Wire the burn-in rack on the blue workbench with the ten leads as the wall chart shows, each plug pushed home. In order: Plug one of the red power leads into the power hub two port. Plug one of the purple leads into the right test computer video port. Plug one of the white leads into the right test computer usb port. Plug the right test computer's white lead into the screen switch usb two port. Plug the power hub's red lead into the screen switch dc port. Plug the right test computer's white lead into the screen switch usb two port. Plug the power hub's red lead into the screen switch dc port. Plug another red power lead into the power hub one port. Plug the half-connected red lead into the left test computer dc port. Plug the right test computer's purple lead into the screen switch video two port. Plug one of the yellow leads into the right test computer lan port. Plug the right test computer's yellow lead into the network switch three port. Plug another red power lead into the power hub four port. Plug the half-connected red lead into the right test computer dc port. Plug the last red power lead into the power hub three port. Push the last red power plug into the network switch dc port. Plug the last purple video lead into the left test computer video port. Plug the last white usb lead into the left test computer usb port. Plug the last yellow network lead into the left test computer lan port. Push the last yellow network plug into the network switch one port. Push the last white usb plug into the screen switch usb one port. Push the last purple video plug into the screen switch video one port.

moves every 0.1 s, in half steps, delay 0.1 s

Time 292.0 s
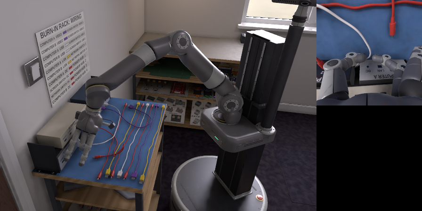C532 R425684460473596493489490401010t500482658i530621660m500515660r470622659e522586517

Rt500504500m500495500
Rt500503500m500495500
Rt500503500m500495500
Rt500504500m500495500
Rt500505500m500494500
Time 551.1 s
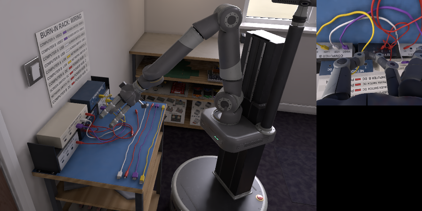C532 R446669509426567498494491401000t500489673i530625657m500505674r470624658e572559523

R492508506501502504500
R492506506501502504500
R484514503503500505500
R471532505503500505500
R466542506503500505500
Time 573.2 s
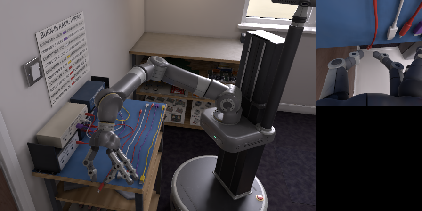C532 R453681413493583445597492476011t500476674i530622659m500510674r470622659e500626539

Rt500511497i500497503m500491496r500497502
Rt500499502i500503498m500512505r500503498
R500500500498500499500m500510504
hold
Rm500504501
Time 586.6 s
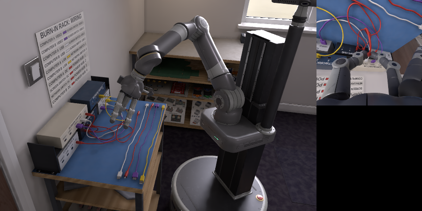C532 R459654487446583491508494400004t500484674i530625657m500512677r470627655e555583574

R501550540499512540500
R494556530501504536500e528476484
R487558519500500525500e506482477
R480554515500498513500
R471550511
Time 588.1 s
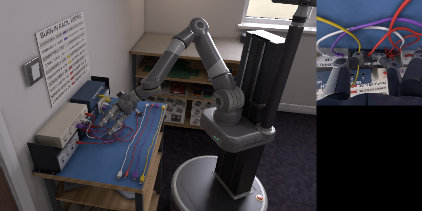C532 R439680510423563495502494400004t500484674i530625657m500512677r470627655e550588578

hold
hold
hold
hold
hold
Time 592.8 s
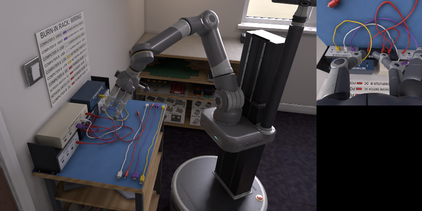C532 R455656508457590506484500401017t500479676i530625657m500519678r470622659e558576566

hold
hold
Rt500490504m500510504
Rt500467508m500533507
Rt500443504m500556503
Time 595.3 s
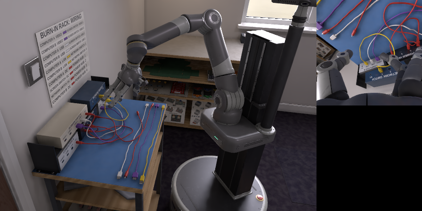C532 R465657525481598511429494430071t500443676i530625657m500537666r470621661e563574566

R518502529491530495500t500510499m500490494
R518500529489530494500t500512491m500491498
R517500531489530496500t500512487m500494499
R517502531489530496500t500512484m500495500
R519504532489530496500t500511489m500495500e519506519
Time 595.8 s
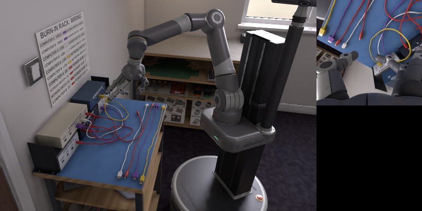C532 R470658534488599505411492454041t500461664i530625657m500525660r470621661e568574569

R515510530491530497500t500509494m500495500e518508521
R516524528490528499500t500507499
R513536523492522499500t500505500
R511544518494516500500t500505501
R507548511496512499500t500506500
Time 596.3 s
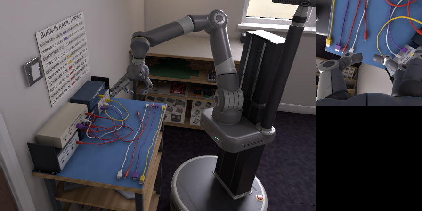C532 R474667541490599499403490478024t500473658i530625657m500520660r470621661e572577574

R504544508498508499500
R501538504497504501500t500500499m500499500
R501532503t500502499i500498501m500494498r500503498
R501528503t500502500i500499500m500501500r500504496
R500522500t500503500i500499500m500496499r500503497
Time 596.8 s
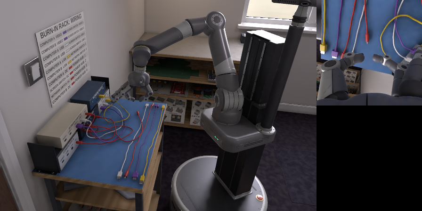C532 R474676542489599498402489481018t500476657i530624658m500517659r470622659e570579577

R503514499t500502501i500501499m500503501r500503498e493508508
R501508498i500501500
R500502500
hold
Ri500498502
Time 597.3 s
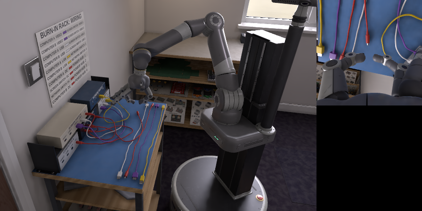C532 R475678541489599498402489481019t500478658i530626656m500520660r470624658e570580578

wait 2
Ri500498501
R502506494
R506518477501496498500
R508530463501492498500
R509536459500490500500
R509536465500492500500i500501500
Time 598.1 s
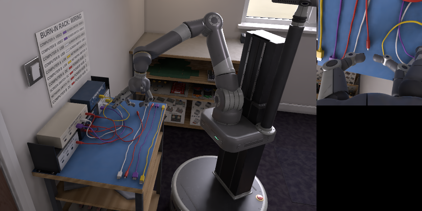C532 R476682536490599498403490477019t500478658i530623657m500520660r470624658e566581578

R505536478
R501530492
hold
R500508500r500501498
hold
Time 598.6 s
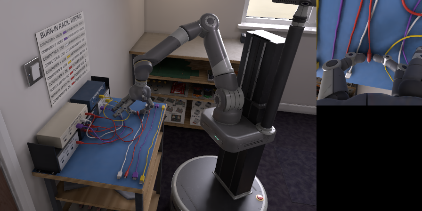C532 R477689532490600498404490475019t500478657i530625657m500520660r470624658e563582578

R500506500r500503497
Rt500504501m500495500r500503497
R500506500499500502500r500503497
Rm500495500
Rt500499501m500495500
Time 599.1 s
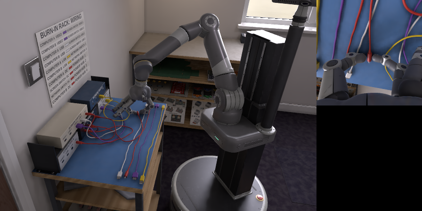C532 R477689532490599498404490475013t500480657i530625657m500516660r470622660e564582578

Rm500495500
Rm500498500
Rt500503500m500497498r500503497
Rt500504499i500497502m500496497r500501499
Rt500505499i500495504m500495497r500499501
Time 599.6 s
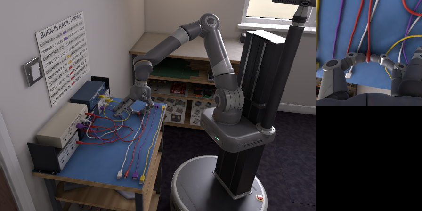C532 R477689532490599498404490475008t500480657i530624657m500511659r470620661e564582578

Rt500503500i500495504m500497499r500499501
Rt500503500i500493505
hold
Rt500504500
Ri500499501
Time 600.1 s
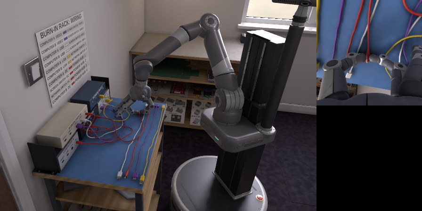C532 R477689532490599498404490475006t500480657i530615664m500510658r470619662e564582578

hold
R496498499m500497499
R496476499e510498501
R498452499t500504499e520490498
R502432501m500495498e527482490
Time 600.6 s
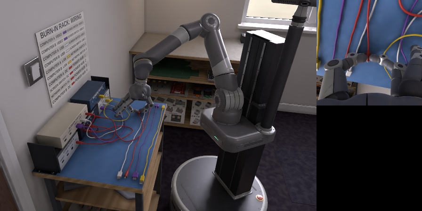C532 R477683532490599497404489475005t500482658i530615665m500510659r470619662e566581577

R501424504500502500500t500504498i500498501r500499501e530480485
R501420517500506500500t500505498i500497502m500493497e534480486
R504420533501512498500i500497502m500492496r500498502e538482487
R510424554501520498500t500506497i500497502r500498502
R511440563501524498500t500507497i500496503m500490495r500498502e541490497
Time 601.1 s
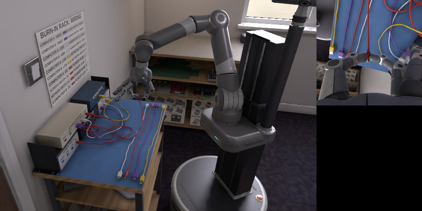C532 R478662539489599499402489484004t500483658i530611667m500510660r470617664e577575574

R509470562501524498500e523520533
R506496559500522500500t500507496i500496503m500489493r500498502e505556573
R508512558500520500500t500508496i500496502m500488493r500498501e498576588
R510536558501520498500e496582583
R509558556501522498500t500509495i500496502m500486492r500499501e494586574
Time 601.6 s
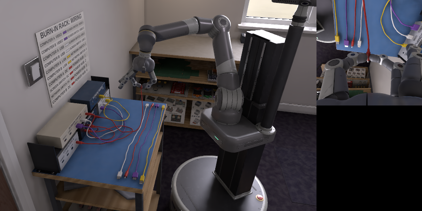C532 R481661555489599500401489504004t500483658i530605671m500510660r470610669e580590591

R506568551501518498500e495586566
R507568542500514500500t500510494i500496502m500484490r500502498e496584558
R506568534502508501500i500496502e495578547
R505568529503504499500t500511494i500495502m500483490r500499500e496572539
R504564525e496570532
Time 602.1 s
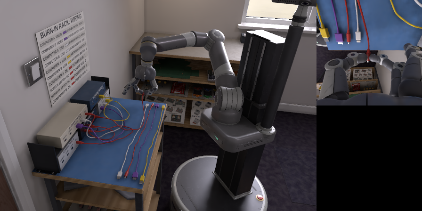C532 R482680567490599501402490516004t500483658i530600673m500510660r470606672e580613606

R503554524t500512493i500496502m500482489r500503498e498576531
R504538527e498586531
R504520525e501572523
R502508513i500498501r500504498e500542513
Re497512503
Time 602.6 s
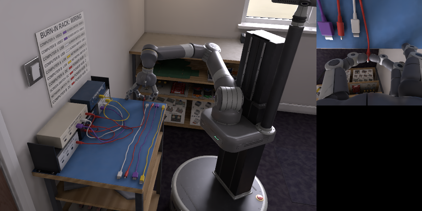C532 R483688573489599501402489516004t500483659i530597675m500510661r470606672e580632613

hold
Rr500499500
Rr500497501
Rr500496502
Rr500494503
Rr500494503
Rt500508496i500498501m500488493r500497501
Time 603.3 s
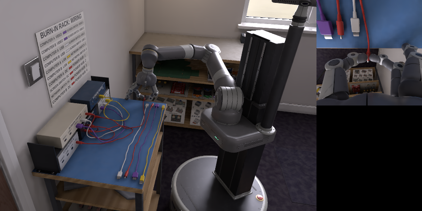C532 R483688573489599502402489516004t500483659i530597675m500510661r470602673e580632613

Rt500502499i500499500m500497498r500503499
Rt500499500i500499500m500501500r500505498
Rt500497500i500500501m500503500
Rt500496500i500500501m500504500
Rt500494500i500503499m500507500r500502498
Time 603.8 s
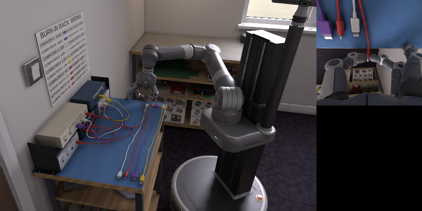C532 R483688573489599502402489516007t500482659i530598674m500512661r470604672e580632613

Rt500496500i500510495m500507500r500511493
Rt500498500i500521486r500513491
R500500500t500500499i500520486r500513490
Ri500515488r500509492
R500494500r500511491
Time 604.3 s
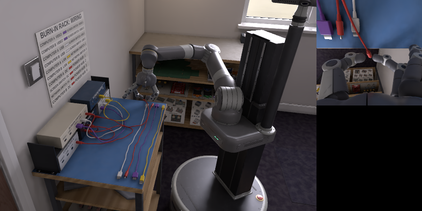C532 R483689573490599502402490516018t500478658i530618662m500519661r470615665e579631613

R500478500i500504497
R500462500499500497500r500508493
R502452501498500493500r500504496
R501450503498500487500r500501499
R501456503498500487500e478460482
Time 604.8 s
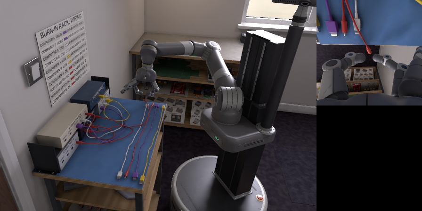C532 R484680573493600501401493516018t500478657i530624657m500519661r470625657e577623610

R501470503499500489500
R501486503
hold
hold
hold
Rt500496505m500505504
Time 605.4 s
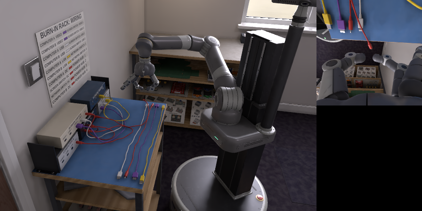C532 R484674574500600501401500516018t500478658i530624657m500519661r470624657e575619608

Rt500479516m500522515
Rt500454522m500548520
Rt500443514m500555513
Rt500450503m500546502
Rt500469496m500527496
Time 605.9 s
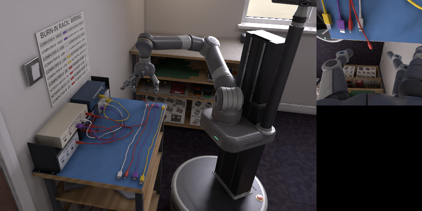C532 R484674574500600501401500516132t500423680i530624657m500578681r470624657e575619608

Rt500484496m500512497
Rt500494498
hold
Rm500501500e494518506
Re487540513
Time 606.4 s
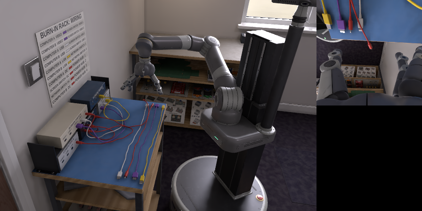C532 R484674574500600501401500516153t500408676i530624657m500590678r470624657e575621609

Re483548513
Re482546511
Re480550510
Re479548508
Re482538504
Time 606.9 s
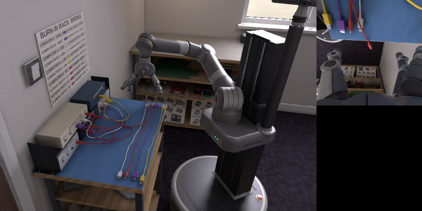C532 R484674574499600500401499516153t500407676i530624657m500591678r470624657e570634612

Re480536502
Re480538502
Re481534500
Rt500505500m500496500e482528498
R501500498502500501500t500512500m500488500
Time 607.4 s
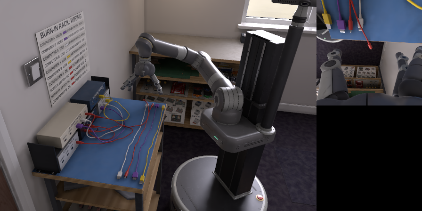C532 R484674574499600500401499516153t500409676i530624657m500589678r470624657e566644613

R501502498506498502500t500512500m500488500
R503502499508496503500t500510500m500489500
R501504498508494503500t500508500m500489500
R503504499509494505500t500507500m500489500
R503506497510494508500t500506499m500489499
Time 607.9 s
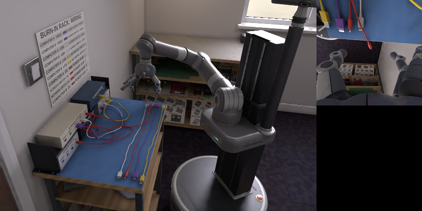C532 R484675573496600507401495512122t500424677i530624657m500570678r470624657e566644613

R504506495512494508500t500506499m500489499
R501506496515494507500t500507499m500488500
R501506496514492509500t500508500m500487501
R503508497514492509500t500509500m500487500
R505508497514492509500t500509500m500488500
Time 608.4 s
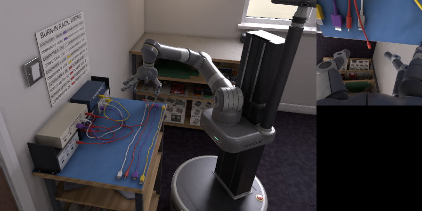C532 R485677573487597519401486504094t500434676i530624657m500551678r470624657e569644613

R504508495513492511500t500509500m500488500
R504506495513494511500t500509500m500488500
R503506497515494511500t500510500m500488500
R503508497515494511500t500510500m500488500
R503508497513494511500t500511500m500488500
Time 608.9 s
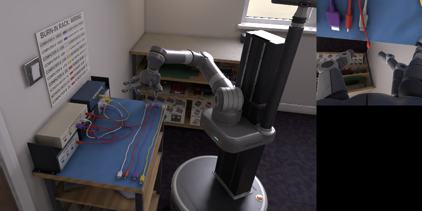C532 R485679572476592531403476495063t500447676i530624657m500534678r470624657e572644614

R503508497513494511500t500512500m500488500
R503508497513494513500t500512500m500495500
R505508497511494512500t500512500m500495500
R503506497510496509500t500512500e506510502
R503506497508496509500t500512500
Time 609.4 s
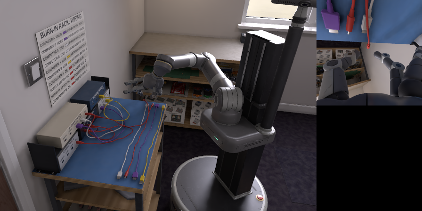C532 R486681571464585540407467487036t500464676i530624657m500522678r470624657e575646615

R503506497508496509500t500512500
R503504499506498506500t500508497i500498501m500487495r500498502
R501504498505498504500t500503500i500500499m500500499r500500499
R501504498505498504500t500506499i500499500m500494498r500499500e503508503
Rt500513496i500496504m500486494r500497503e497514501
